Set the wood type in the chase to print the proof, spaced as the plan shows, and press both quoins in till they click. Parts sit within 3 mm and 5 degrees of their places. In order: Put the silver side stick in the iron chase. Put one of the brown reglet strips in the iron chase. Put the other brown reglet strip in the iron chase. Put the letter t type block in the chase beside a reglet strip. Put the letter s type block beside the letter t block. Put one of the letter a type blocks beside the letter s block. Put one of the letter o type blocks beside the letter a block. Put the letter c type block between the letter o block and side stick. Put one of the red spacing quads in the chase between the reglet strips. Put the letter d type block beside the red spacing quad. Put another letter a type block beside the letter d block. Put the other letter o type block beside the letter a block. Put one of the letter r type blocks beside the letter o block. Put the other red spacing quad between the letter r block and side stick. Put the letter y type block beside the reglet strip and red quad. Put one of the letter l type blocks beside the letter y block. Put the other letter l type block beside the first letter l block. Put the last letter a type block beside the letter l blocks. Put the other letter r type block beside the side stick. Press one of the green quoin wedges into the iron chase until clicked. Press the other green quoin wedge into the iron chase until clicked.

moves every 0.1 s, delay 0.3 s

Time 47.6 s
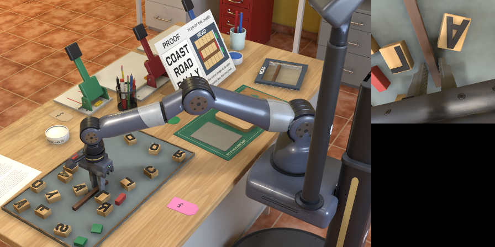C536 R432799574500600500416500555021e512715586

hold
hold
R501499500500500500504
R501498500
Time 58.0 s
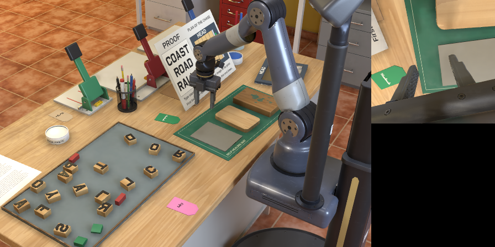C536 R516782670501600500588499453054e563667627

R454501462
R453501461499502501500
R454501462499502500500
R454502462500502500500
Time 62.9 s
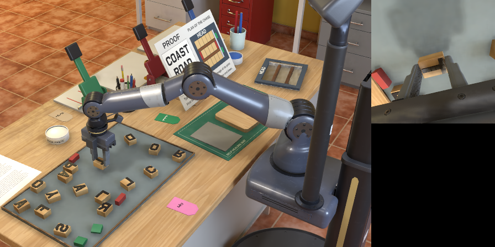C536 R432789599500600500585500447041e514708599

R541472538500475499500
R544475541500473499500
R545479541500474499500
R546483542501474500500
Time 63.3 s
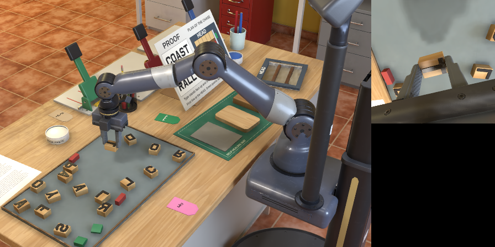C536 R447776615500600500598500478041e525690606

R546487542501473500500
R546490543500473499500
R547491544500473499500
R547493544501473500500
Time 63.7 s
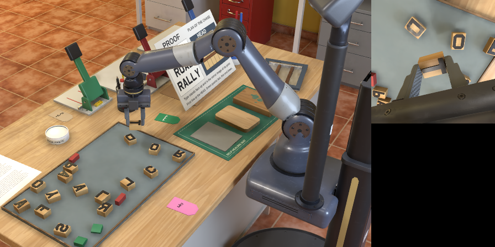C536 R464770630499600500599501513041e540676613

R546495543501473500500
R546496544500473499500
R546496544500473499500
R546497543501474499500
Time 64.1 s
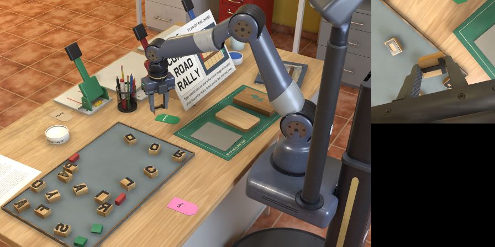C536 R484767650499600500586501551041e553669619

R547498544501473500500
R546499543501473500500
R546499544501473499500
R546500544501474499500
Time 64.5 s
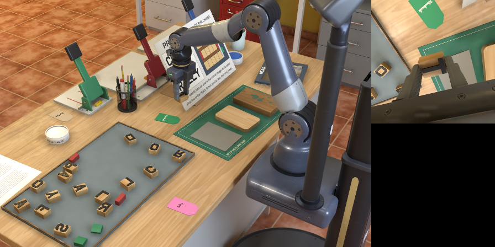C536 R504766669500600500559500581041e564665624

R546502544500473499500
R546503543500473499500
R545504543501473500500
R545505544501473500500
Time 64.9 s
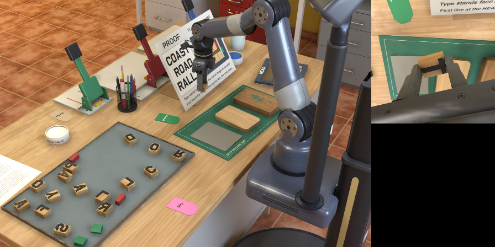C536 R524766689500600500522500598041e571665631

R546506544501473499500
R545508543501473499500
R545509542500473499500
R546511543500473499500
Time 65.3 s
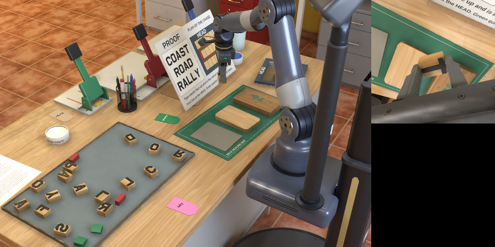C536 R546769710500600500477500597041e577668641

R545512543501473500500
R543514542501473500500
R543516542500472500500
R543518540500473499500
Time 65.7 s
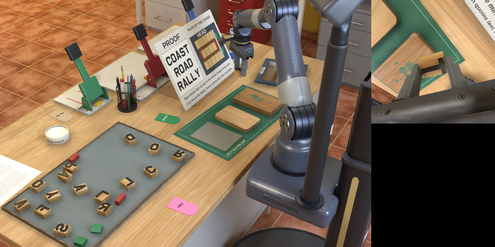C536 R564773727500600500445500583041e583675654

R541519539501474499500
R537519535501476500500
R529517528501481500500
R520512519501487500500
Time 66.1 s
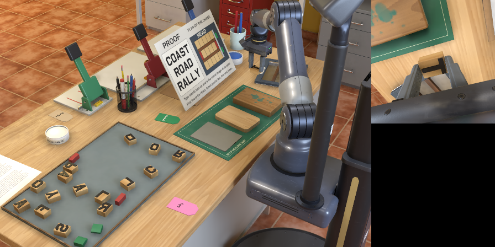C536 R583781745500600499416500554041e590687668

R512507511500492500500
R505502504500496500500
R502500501
hold
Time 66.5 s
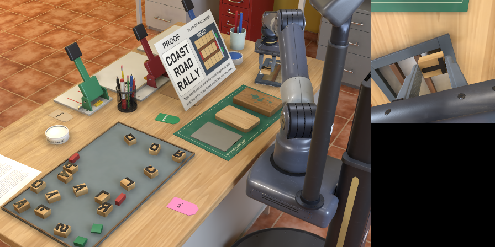C536 R592787754500600500406500535041e595697675

hold
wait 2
R499499498
R498499498
R498499498
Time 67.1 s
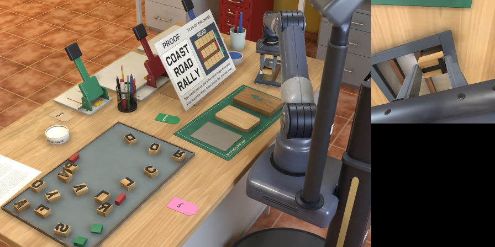C536 R593787755500600500406500534041e595697676

hold
hold
R501502500
R502505501
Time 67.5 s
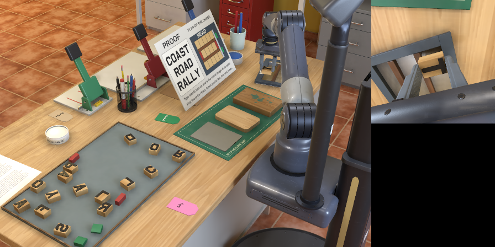C536 R592787754500600500406500534041e595697675

R502507501501500499500
R502507500
R501507499
R500508499
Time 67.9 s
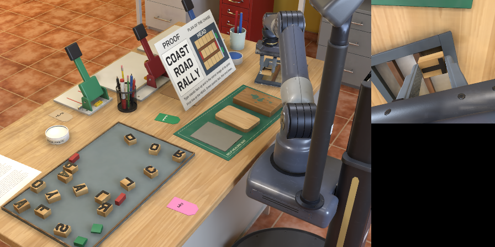C536 R593789755500600500406500534041e595698676

R500509499
R500510499
R499510499
R498508498
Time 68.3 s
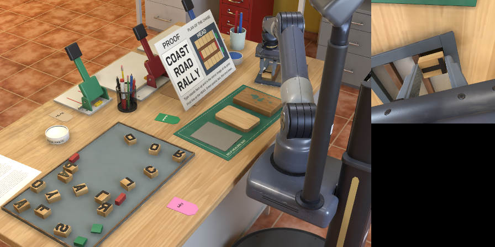C536 R593794755501600500406500534041e595699677

R498504498
R499501499
R499500499
hold
